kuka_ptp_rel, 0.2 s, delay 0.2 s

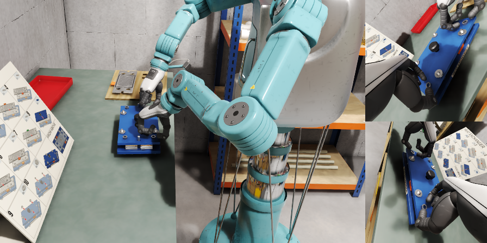R joints 74 26 -102 98 51 -37 26, 432 -3 57, 0 0 -100, 49 87 0, 12, tips 18 28 107, 18 65 107, 6 43 74. L joints 32 53 -63 125 17 -67 59, 392 189 57, 0 0 -100, -98 21 0, 11, tips 18 -28 106, 17 -66 108, 6 -43 74. Torso joints 375. Base. Camera 233 1105 635, 7 -87 -49, -99 -11 5

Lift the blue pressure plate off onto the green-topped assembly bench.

R: PTP_REL {A1 1.91, A2 2.04, A3 3.09, A4 5.88, A5 -1.67, A6 -6.26, A7 6.37}
L: PTP_REL {A1 2.54, A2 0.40, A3 0.94, A4 1.98, A5 3.91, A6 -1.64, A7 -2.41}
L: GRIP(11.3)
